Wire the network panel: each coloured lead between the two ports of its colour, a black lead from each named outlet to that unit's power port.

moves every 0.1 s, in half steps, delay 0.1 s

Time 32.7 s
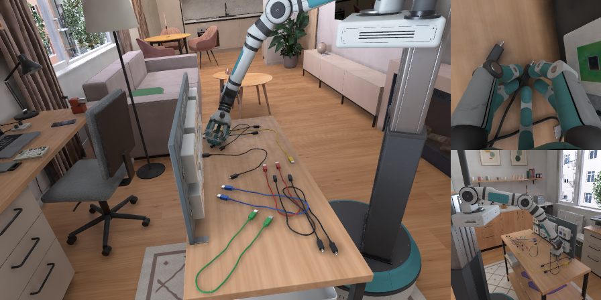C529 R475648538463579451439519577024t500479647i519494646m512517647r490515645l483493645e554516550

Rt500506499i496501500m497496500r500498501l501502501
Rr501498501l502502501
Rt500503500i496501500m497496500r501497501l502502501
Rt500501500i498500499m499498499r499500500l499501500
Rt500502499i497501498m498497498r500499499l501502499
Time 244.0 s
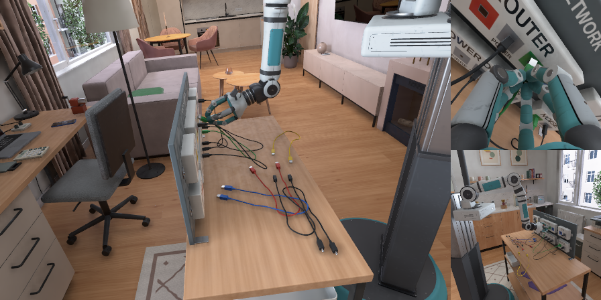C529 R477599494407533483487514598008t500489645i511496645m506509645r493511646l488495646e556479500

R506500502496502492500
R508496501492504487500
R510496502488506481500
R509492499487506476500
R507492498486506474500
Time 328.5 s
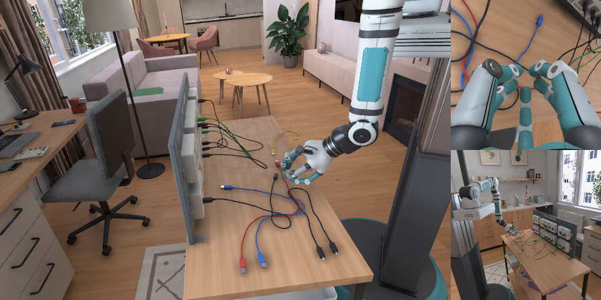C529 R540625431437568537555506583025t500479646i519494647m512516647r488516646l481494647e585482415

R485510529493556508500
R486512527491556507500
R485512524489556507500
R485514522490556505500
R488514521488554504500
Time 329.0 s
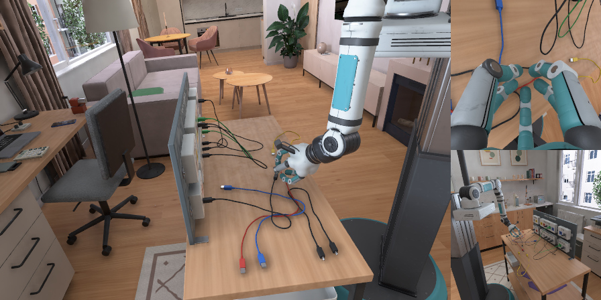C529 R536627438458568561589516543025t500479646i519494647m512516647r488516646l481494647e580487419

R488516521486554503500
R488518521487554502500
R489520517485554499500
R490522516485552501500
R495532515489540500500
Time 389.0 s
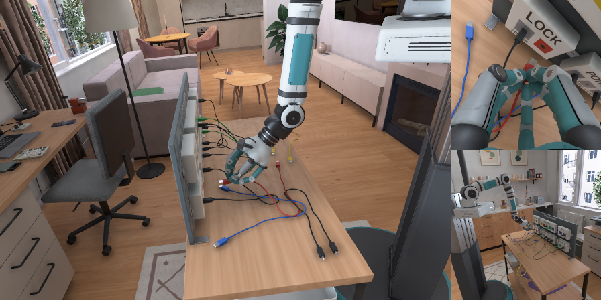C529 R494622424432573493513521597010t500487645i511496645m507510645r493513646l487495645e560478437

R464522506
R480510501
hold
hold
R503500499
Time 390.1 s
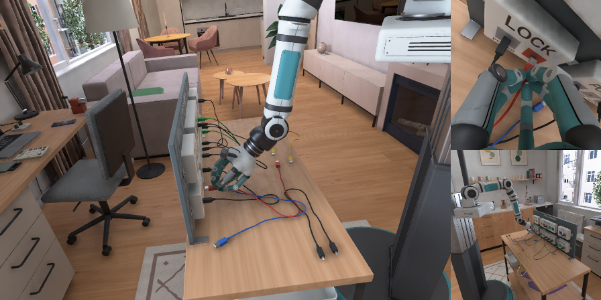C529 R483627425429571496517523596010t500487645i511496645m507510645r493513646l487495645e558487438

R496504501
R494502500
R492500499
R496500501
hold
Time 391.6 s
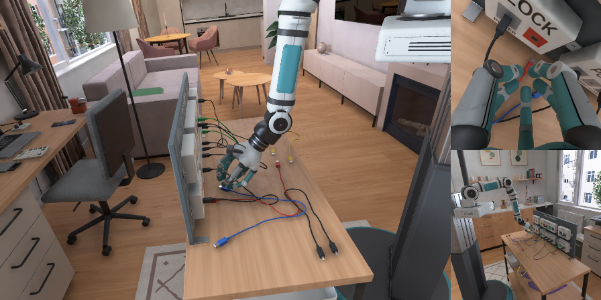C529 R490628430435576495517521596023t500480647i519494647m511516647r489516647l482494647e557483441

R512526515
R504516506
hold
hold
R487514502500504500500
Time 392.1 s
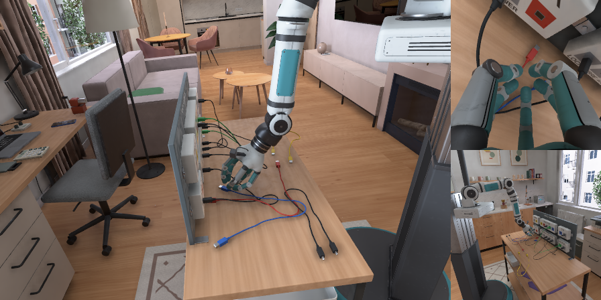C529 R493633434438579495517519597025t500479647i519494647m512517647r488517647l481494647e556486443

R470528502499510502500
R459538502499514504500
R457542501499514504500l499500500
R463542502501512503500
R473536503501510503500
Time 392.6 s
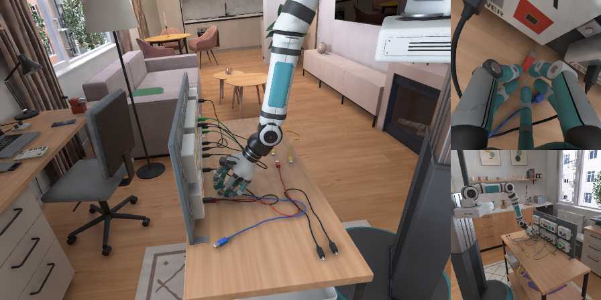C529 R485641435437578501525520595025t500479647i519494647m512517647r488517647l481494647e555496443

R482528502
R491522501499502502500
R497512501
hold
Rr498501501
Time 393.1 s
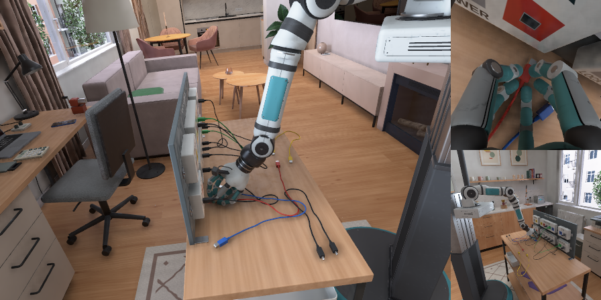C529 R480647435436577504530520593024t500479647i519494647m512517647r490516646l482494646e556505442

Rt500502500i498501500m499498500r499499501l500500501
Rt500506500i495502500m497496500r501497501l503501501
Rm497496500r501497501
Rt500502499i497501499m498497499r500498500l501501500
Rt500503498i495501497m497496497r502496498l504502498
Rt500501500i499500500m499499500r500498500l501501500
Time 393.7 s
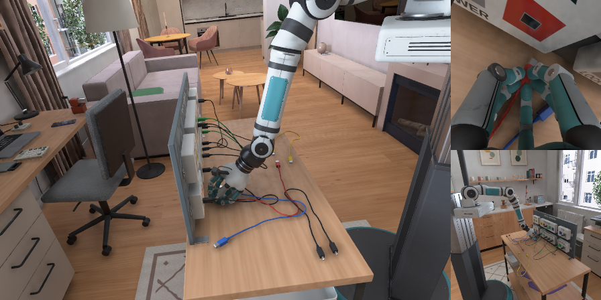C529 R479648435436577504530520593016t500485647i515495647m509513647r491513647l485494647e556506442

Rr499500501l499501501
Rt500499501i501500501m501501501r499499500l500501500
Rt500503499i496501498m497497498r502495498l505503498
hold
Ri496501498m498497498
Rt500502499m498497499r502495498
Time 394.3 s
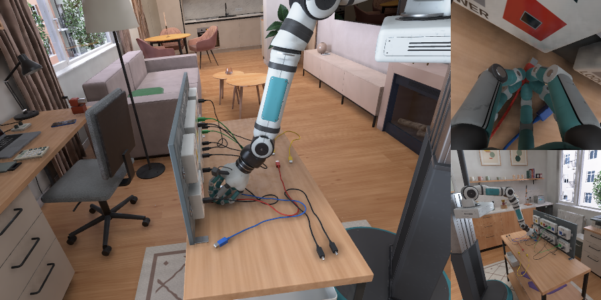C529 R480648435436577504530520593010t500487646i512496645m507510645r493512646l487495646e556506442

hold
R502498501
R504494501i497501499l504503498
R508490503
R514486503
R521480501t500502499
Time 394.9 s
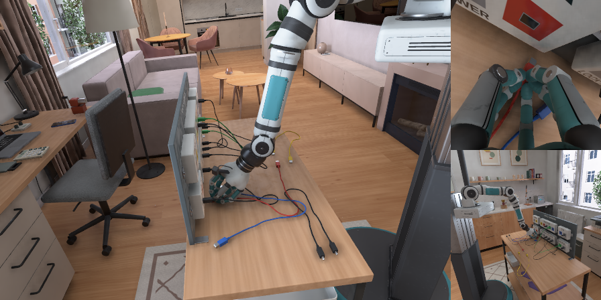C529 R480647435436577504530520593009t500487646i511496645m507510646r493511646l488494646e556504442

R527476501
R527472501
R526472503
R516480504
hold
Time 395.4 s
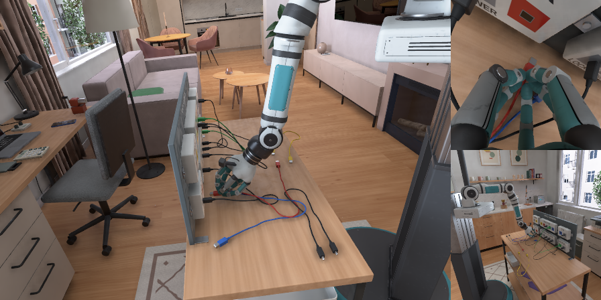C529 R486640435436577504530520593009t500487646i511496645m507510646r493511646l488494646e556495441

R504502501
hold
hold
hold
R504488499
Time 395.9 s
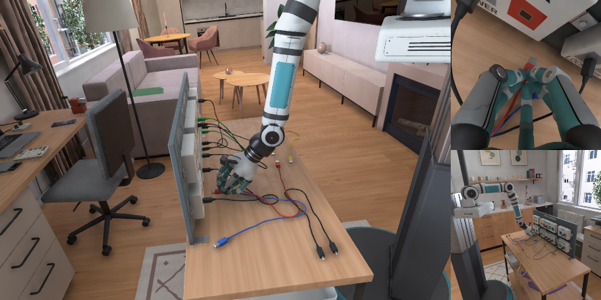C529 R487639436436577504530520593009t500487646i511496645m507510646r493511646l488494646e556494441

R506478496499498502500
R506470489501496504500
R510470484501494504500
R508472479500492506500
R506476477499492508500
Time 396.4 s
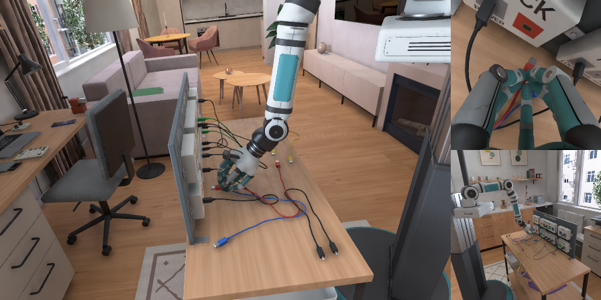C529 R488632433434575502526521594009t500487646i511496645m507510646r493511646l488494646e557489440

R505478474499490508500
R501480475499490508500
R495486479500492506500
R491492484500494506500
R492496493
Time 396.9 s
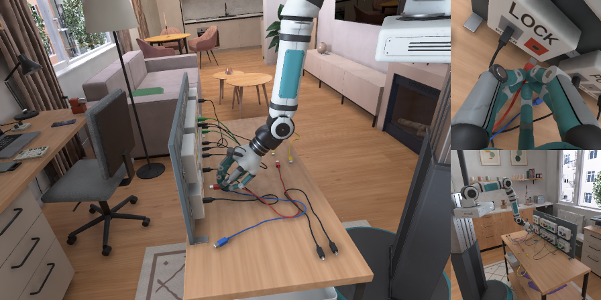C529 R487627426429570496516522596009t500487646i511496645m507510646r493511646l488494646e558486438

hold
hold
hold
R497502501
R494502500
R491502501
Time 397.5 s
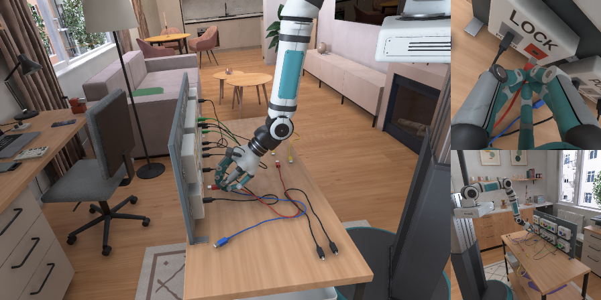C529 R486627425428570495516523596009t500487646i511496645m507510646r493511646l488494646e558486437

R491502501
R493504502
R494504500
R496504501
R496502501
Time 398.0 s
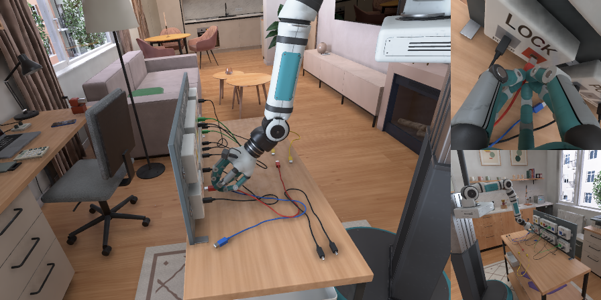C529 R483628425428570495516523596009t500487646i511496645m507510646r493511646l488494646e558488438

R494502500
R492502499
R494500500
hold
Rt500500501i501500501m501501501r500501501l499500501
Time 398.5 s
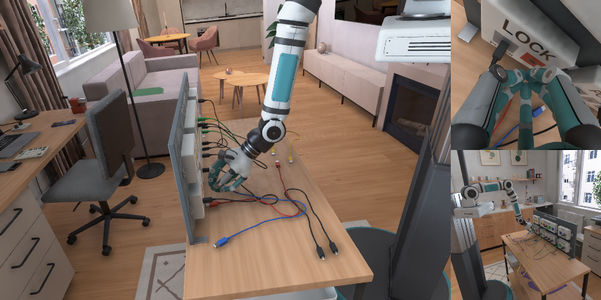C529 R481628425428570495516523596007t500488646i511496645m507509645r493509646l489496646e557489438

Rt500501500i498501499m499498499r502498499l503501499
R506502502t500502499r502497498l503501498
R518504504501498496500t500499499i500500499m500500499r500499498l501500498
R531506509501494492500t500493500i506498500m503505500r496505500l494498500
R534512517501494492500t500490501i510497501m506508501r494508501l490497501
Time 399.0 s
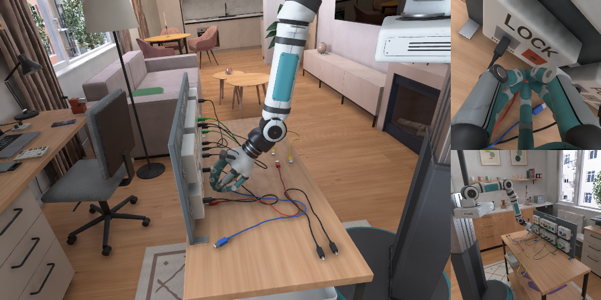C529 R483629426430571495515522596009t500487646i511496645m507510646r493510645l488496645e557489438

R532520522502494490500m505508501r494508501
R526526527502494490500i506498501
R521528529501494492500t500501500i501500500m501501500r499501500l499500500
R516526527500496494500t500501500
R511520521501498496500i499500500
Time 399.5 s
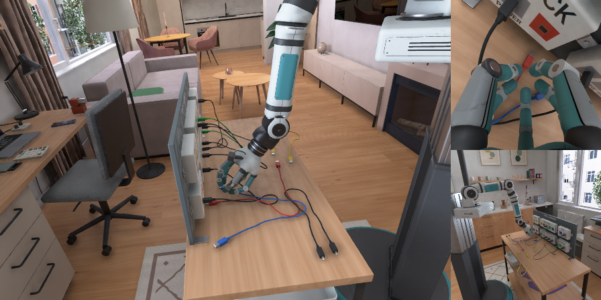C529 R490635432436577492511520597027t500479647i520493646m513517646r487517646l480493647e556489443

R509512512501498498500
hold
R502500501
hold
R498500499
R486508497500502500500
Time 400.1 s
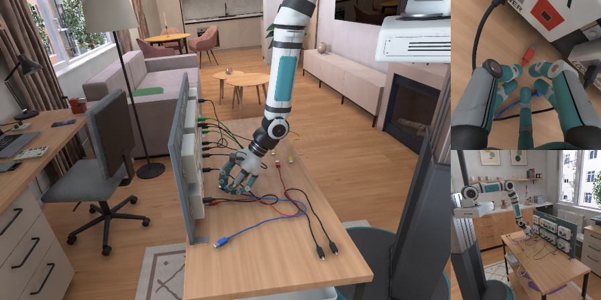C529 R491637434438578491510519598026t500479647i520493646m512517646r488517646l480493646e555491445

R474520497501502498500
R466528494501504498500
R466530494501504498500
R472530494501504498500
R480528497
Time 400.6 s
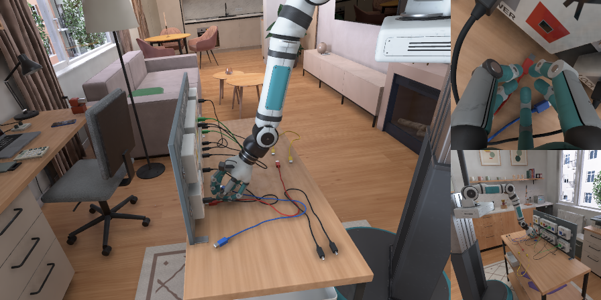C529 R483643433439579494514518597026t500479647i520493646m512517646r488517646l480493646e555498445

R487524500
R493518502
hold
R502504501l499500501
Rt500502500i499501500m499499500r499501501
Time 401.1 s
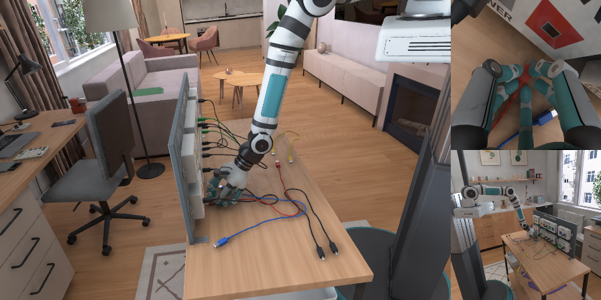C529 R480648432439579494514518597025t500479647i520493646m512517646r489516645l482493645e555504445

Rt500505500i496502500m497497500r501498501l502502501
R502504501t500505500l502502501
Rt500504500i496501500m497496500r501498501l503502501
Rt500501499i499500499m500499499r499500500l499501500
Rt500503498i497501498m498497498r501498499l502501498
Ri497501498
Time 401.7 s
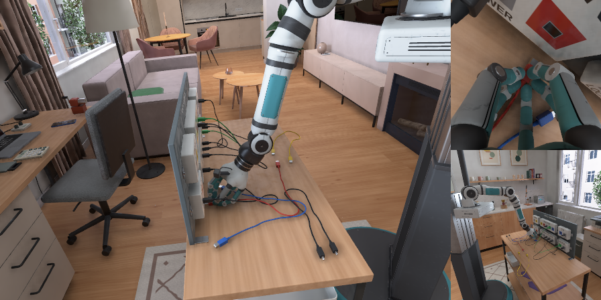C529 R480648432439579494514518597016t500485647i515495646m509513646r491513646l486495646e555505445

R502500501t500503499i497501499m498497499r501497499l503502499
R502496501
R502494501
R504492501
R508490501i499500500
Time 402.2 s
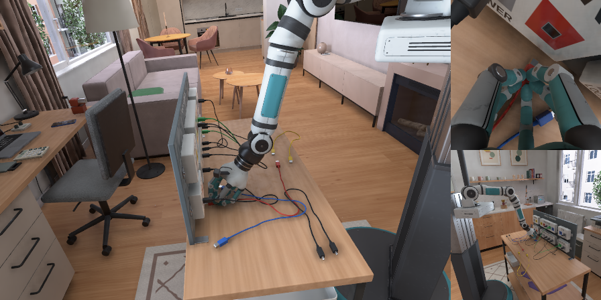C529 R480647432439579494514518597011t500487645i513496645m508511645r492513645l487495645e555504445

R513486500
R521482501
R525476503
R526472503
R525470503
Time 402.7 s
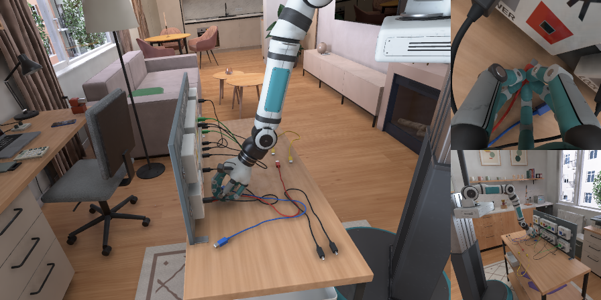C529 R484643432439579494514518597011t500487645i512496645m508510645r492513645l487495645e555498444

R518482502
hold
R502500501
hold
R502496501
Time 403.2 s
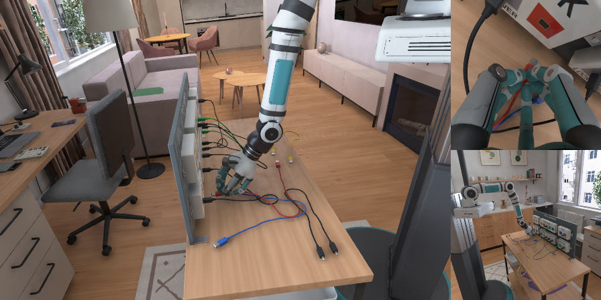C529 R487639433439579494514518597011t500487645i512496645m508510645r492513645l487495645e555493444

R503486499
R504474495499500502500
R506466489500500506500
R506464483499500508500
R504468478499500508500
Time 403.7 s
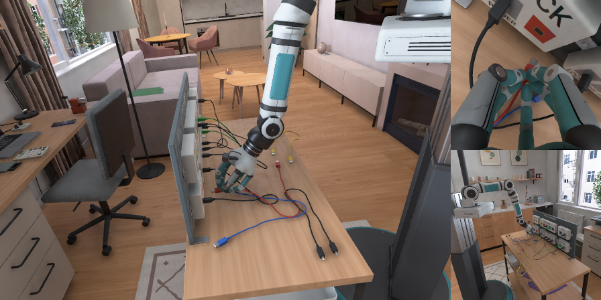C529 R487634432437578494514519597011t500487645i512496645m508510645r492513645l487495645e556489443

R499470474500502511500
R496478477500502511500
R490484481499500508500
R493492491
R499498497499500502500
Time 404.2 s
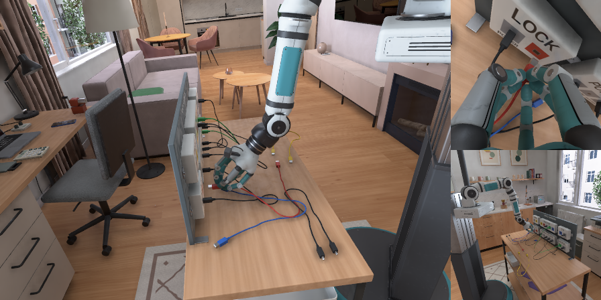C529 R486626425431572494513520597011t500487645i512496645m508510645r492513645l487495645e558485438

hold
hold
R494502500499502496500
R485504499498502489500
R487506500
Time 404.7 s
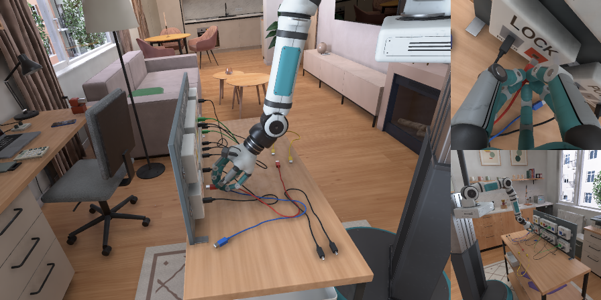C529 R484626425432573494514521597011t500487645i512496645m508510645r492513645l487495645e558485438

R493506502
R499508504
R499506504
R499506504
R499506504
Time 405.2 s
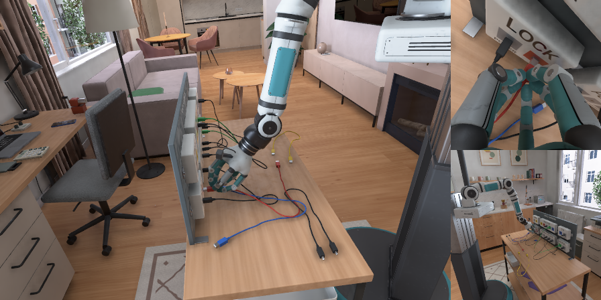C529 R482628425434575494515521597011t500487645i512496645m508510645r492513645l487495645e557486439

R499504502
R500500500
R498498499
R498500499t500501500
R500500500t500498502i502499502m501502502r499502502l498499502
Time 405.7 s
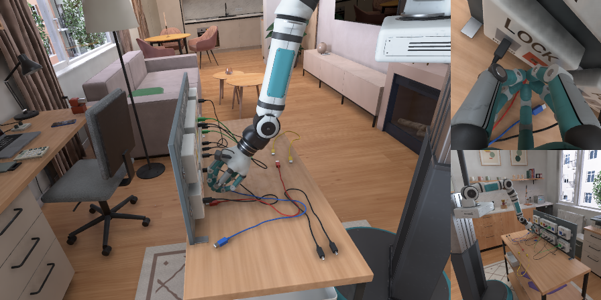C529 R481629425434575494515521597010t500488645i512496645m508510645r492511645l488496645e557487440

Rt500500502i500500502m500500502r501499502l500500502
Rt500501499i498501499m499499499r501499499l502501499
Rt500501500i499500500m500500501r500500501l501500500
R504500501t500498500i502500500r499501500l499499500
R516502504501500498500t500494501i506498501m503504501r497504501l495498501
R529506508501500496500t500491500i508497500m505506500r495506500l492497500
R533514514501498496500t500492500i507497500m505506500l492498500
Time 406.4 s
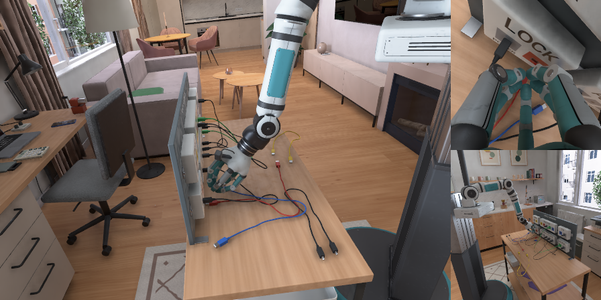C529 R481629425434575494515521597012t500486646i513496646m508512647r492512646l487496646e557487440

R532522522501498496500r497504500
R526528527499498496500
R520530526499498496500t500502500i499501500m499500500r501500500l501500500
R513526524t500506498i493503497m495493497r504494497l507502497
R508520520501500498500t500501500i499500500m499499500r500499500l501500500
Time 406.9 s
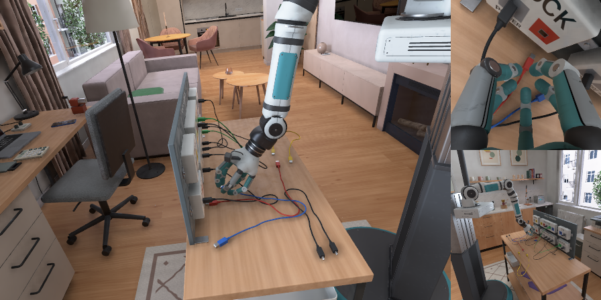C529 R489634430438578493514520597028t500478647i521493646m513518647r487518646l479493646e556489442

R505510510t500504498i495502497m496495497r503495497l506502497
R503502503t500498501i502499502m502502501r499502502l498499502
hold
Ri503499502l497499502
R500504500
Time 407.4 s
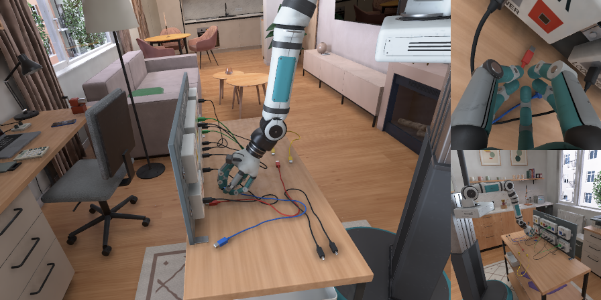C529 R490637433439579494514519597022t500480646i518494646m511515646r489515646l482494646e556491444

R484516498
R469528497
R465536496
R469538497
R479534499
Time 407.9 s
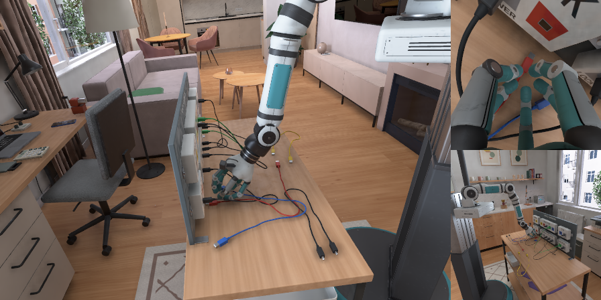C529 R484643432439579494514519597024t500480646i519494647m512516646r488516647l481494647e555498444

R489524500
R498512499
R502506501
Rr497501501
Rt500502500i498501500m499499500r499499501l499501501
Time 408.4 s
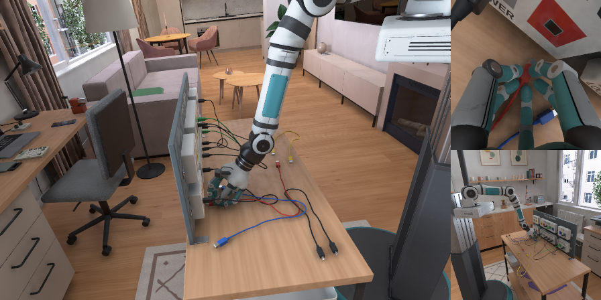C529 R481648432439579494515519597023t500480646i519494647m512516646r490515646l483493646e555504445

Rt500505500i495502500m497497500r501497501l502502501
Rr501497501l502502501
Ri498501500m498498500r499499501l500501501
Rt500502499i496501498m498497498r501497498l502502499
Rt500503499i495501498m497496498r502496498l503502499
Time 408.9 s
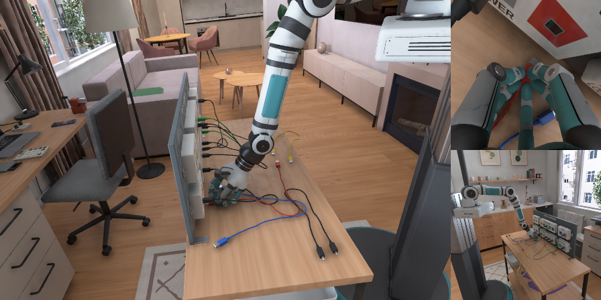C529 R480648432439579494515519597015t500484647i515495647m510513646r492513646l486494646e555505445

Rt500503499i495501498l503502498
R502498501t500502499
R502496501r501496499
R502494501l502502499
R504492501
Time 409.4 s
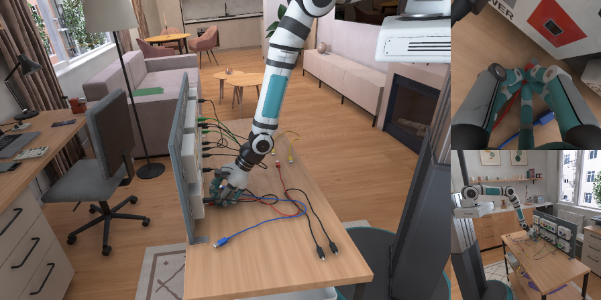C529 R480648432439579494514519597011t500486646i511496645m508511645r493512646l487494645e555504445

R508490501r501496498
R513486500
R519482501
R523476502
R526472503
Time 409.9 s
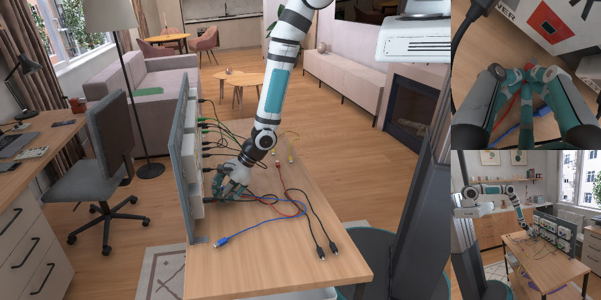C529 R483644432439579494514519597010t500486645i511496645m508510645r494511646l488494645e555500444

R525470503
R516482502
hold
hold
hold
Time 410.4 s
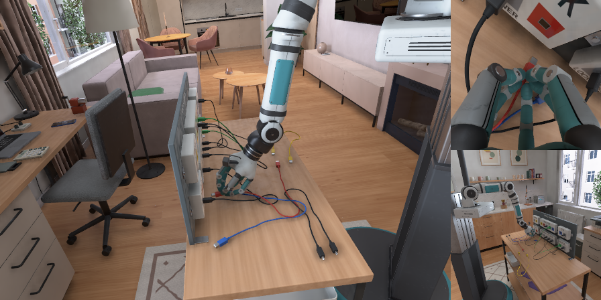C529 R487639433439579494514519597010t500486645i511496645m508510645r494511646l488494645e555493444

R503486499502500501500
R504470495
R504462489503502503500
R505464481504504506500
R499468474504504506500
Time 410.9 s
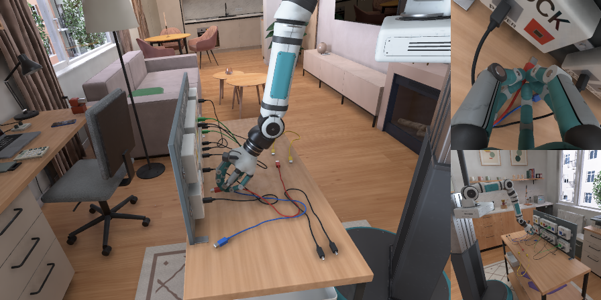C529 R487634431438578495515518597010t500486645i511496645m508510645r494511646l488494645e556488442

R491474471504506506500
R485486477504504506500
R482494485502502505500
R489498496
hold
